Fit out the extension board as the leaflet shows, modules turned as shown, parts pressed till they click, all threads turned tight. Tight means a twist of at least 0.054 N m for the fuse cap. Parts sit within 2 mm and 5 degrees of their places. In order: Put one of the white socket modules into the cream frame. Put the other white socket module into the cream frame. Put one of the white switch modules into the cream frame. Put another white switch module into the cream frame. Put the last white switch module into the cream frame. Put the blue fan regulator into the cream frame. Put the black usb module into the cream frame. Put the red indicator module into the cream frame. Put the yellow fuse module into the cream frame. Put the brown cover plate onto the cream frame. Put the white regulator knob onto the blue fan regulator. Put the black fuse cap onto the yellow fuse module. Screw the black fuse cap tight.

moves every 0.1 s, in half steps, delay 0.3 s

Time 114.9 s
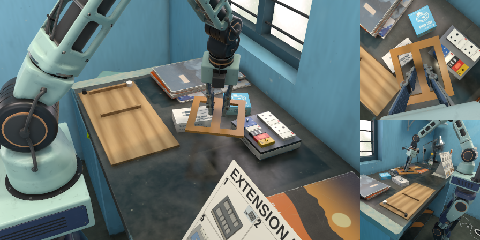C535 R532649474501597523599501488025e486524406

R585510502501462496500
R551520503501476496500
R524524504501488496500
R511520502501496498500
R503512502
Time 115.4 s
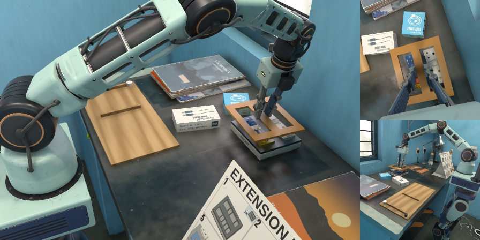C535 R563651473490597522593502536025e509549403

R500506500
hold
hold
hold
hold
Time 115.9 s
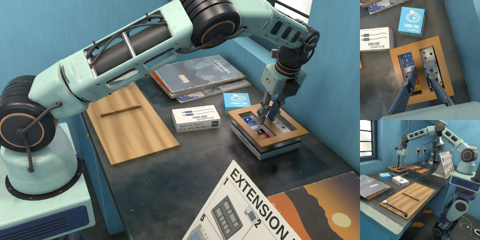C535 R565655474489597522592501539025e512555404

R501502503499498502500
R501506503499498504500
R502510501
R500510500
R500510500
R500510500
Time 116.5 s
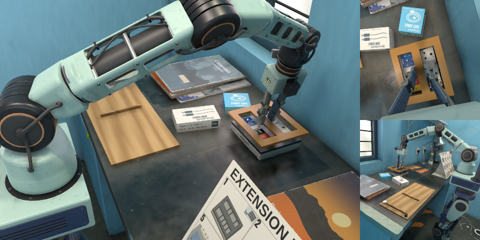C535 R565656474487597522592503540025e513557405

R500512500
R500512500
R500512500
R500514500500500500500
R500500500
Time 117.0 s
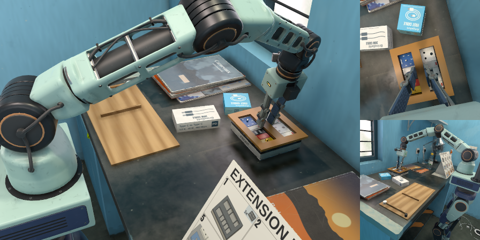C535 R565659474487597522592503540025e513558405

hold
hold
hold
hold
hold
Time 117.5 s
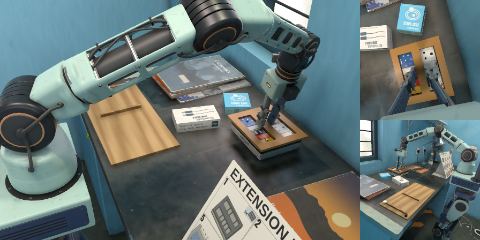C535 R565659474488597522592503540025e513558405

R500502500
hold
R500504500
R502506501
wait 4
R500504500
hold
R498504499
R498506499
R497506498
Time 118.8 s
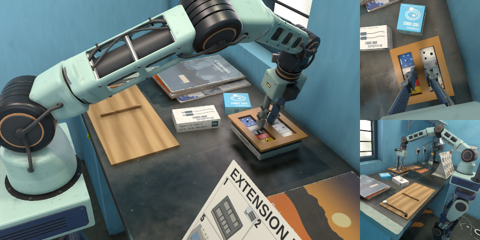C535 R565659474488597522592502540025e513558405

hold
hold
R498504499
hold
R500506500
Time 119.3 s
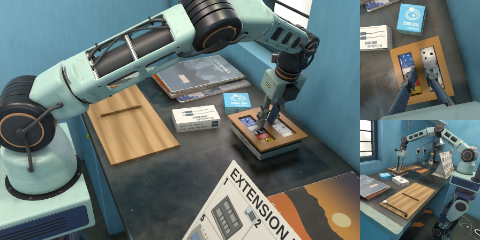C535 R565659474489597522592502540025e513557405

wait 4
R501506498
hold
hold
R502504497
hold
R501506498
R500506500
hold
R499504502
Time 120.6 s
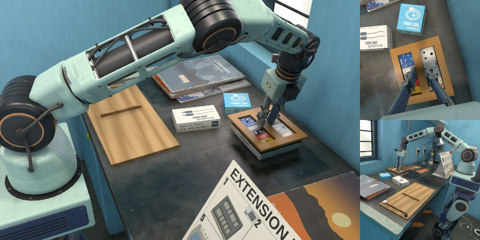C535 R565659474488597522592502540025e513558405

R499506502
R498506503
hold
hold
R499504502
hold
R500506500
hold
hold
R502504501
hold
R502506501
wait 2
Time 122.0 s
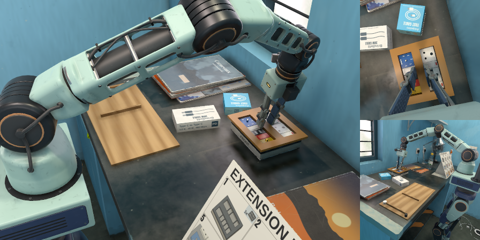C535 R565659474488597522592503540025e513558405

hold
R500506500
hold
R498504499
hold
R497506498
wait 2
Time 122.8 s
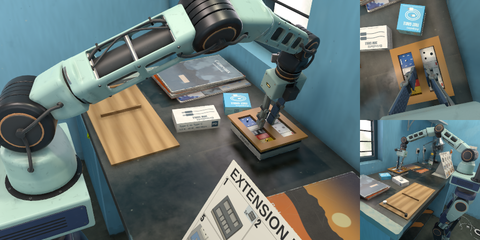C535 R565659474488597522592502540025e513557405

hold
R498506499
R500506500
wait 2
R500500500500500500510
R500500500500500500508
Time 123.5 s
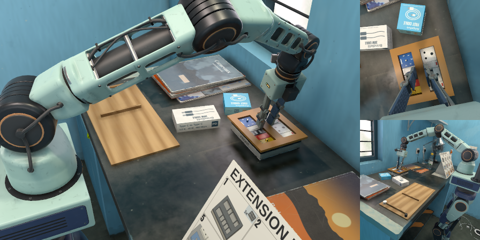C535 R565659474488597522592502540025e513558405

hold
hold
R502502501500500500540
R502500501500500500540
R502496501500500500540
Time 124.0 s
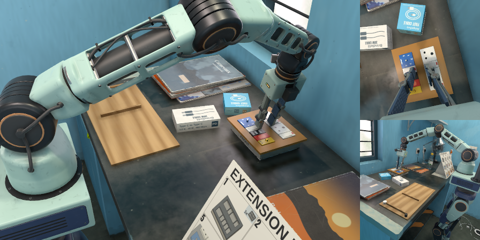C535 R565659474488597522592502540033e513557405

R502496501500500500540
R500498500500500500540
R500500500500500500540
R500500500500500500539
hold
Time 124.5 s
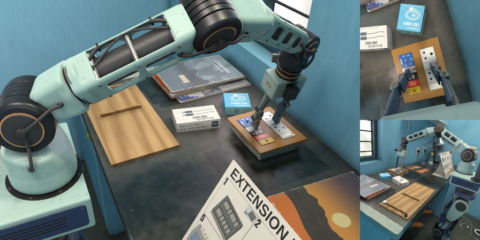C535 R565659474488597522592502540071e513557405

hold
hold
hold
R499506502
R497514505499500497500
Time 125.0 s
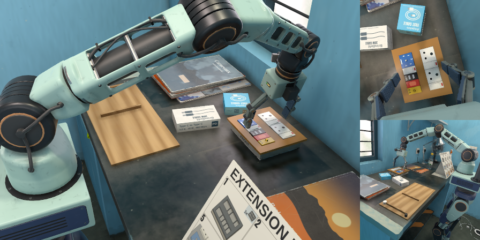C535 R565659474488597522592502540124e513557405

R496518507501500496500
R496516507
R499510502
hold
hold
hold
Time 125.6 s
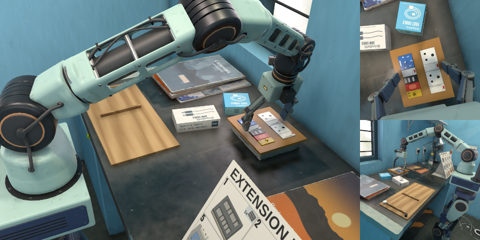C535 R564662475490597522592501540124e513558406

hold
R499502502
R499506502
R500510500
R500512500
R500512500
R498514499
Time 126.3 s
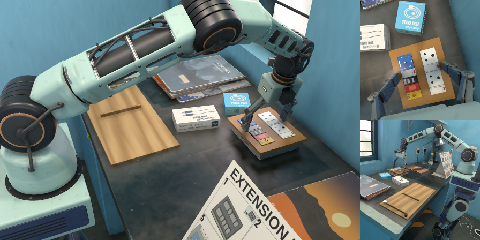C535 R564663476490597522592500540124e513558406

R498518499
R498524499
R498528499
R502502501
hold
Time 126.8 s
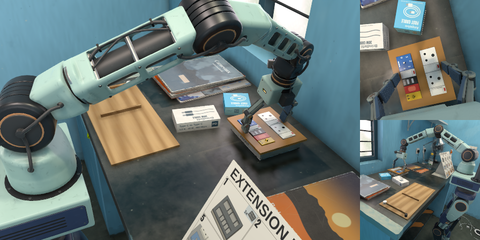C535 R564664476490597522592500540126e513559406

R500504500
hold
R498504499500500500500
hold
R498504499500500500506
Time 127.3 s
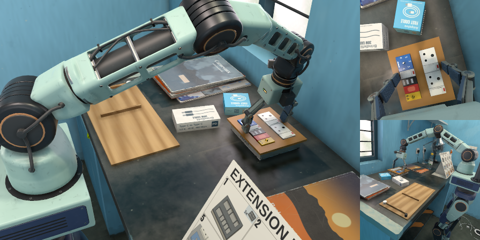C535 R564664476490597522592500540125e513559406

R498500499
R498494499
R500486500
R500484500
R500484500
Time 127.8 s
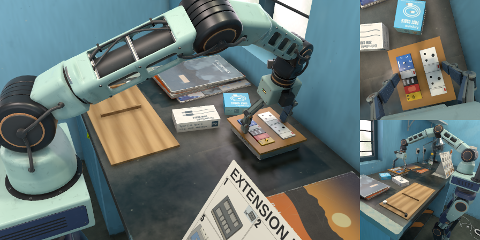C535 R564664475490597522592500540131e513559406

R500480500500500500497
R492468504501496498500
R482456512502492497490
R465454524503484495500
R442462541507476490487
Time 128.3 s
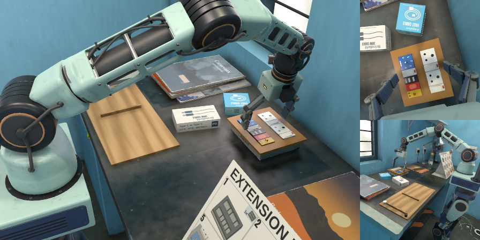C535 R564660475490597522592500540131e512556405

R416476557510466485500
R396490570511456481482
R386498578511452476500
R379500581511452473482
R376500581507450471500
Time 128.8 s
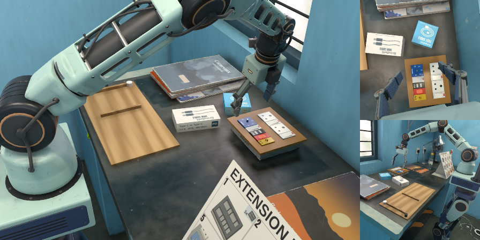C535 R551650484494596526582490556110e506545405

R374500584504450469482
R374500585501450467500
R375500583497452465482
R375500583496452463500
R374500585491452463482
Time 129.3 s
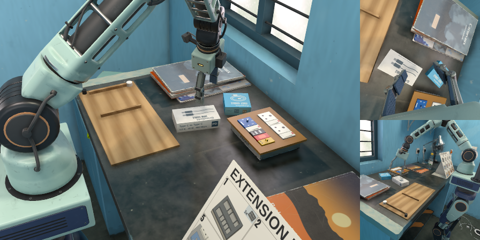C535 R516650509507594533538467586075e488531420

R374500585487452462500
R375500587484454463483
R377502584480456465500
R386500578479458467489
R402506567480464472500
